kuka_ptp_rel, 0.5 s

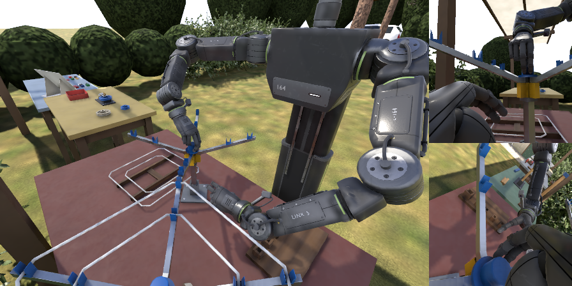R joints 89 71 -114 111 118 -47 -69, 401 -240 249, -1 -1 -100, -1 100 -1, 37, tips 12 14 105, 20 64 106, 5 64 106, -8 34 54, -19 34 48. L joints 56 22 -108 66 17 45 79, 423 -67 160, -41 -74 -53, -52 67 -53, 40, tips 12 -13 105, 20 -66 105, 5 -65 105, -9 -34 55, -18 -33 50. Torso joints 840. Base. Camera 774 274 641, -59 -62 -52, -72 69 1

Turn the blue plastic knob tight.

R: PTP_REL {A1 4.92, A2 -18.00, A3 -6.60, A4 -11.69, A5 2.45, A6 -26.37, A7 -42.51}
R: GRIP(37.9)
R: SET_little({little_x 0.9, little_y -1.1, little_z 2.0})
L: PTP_REL {A1 -0.05, A2 0.00, A3 -0.05, A4 0.02, A5 0.08, A6 -0.01, A7 -0.16}
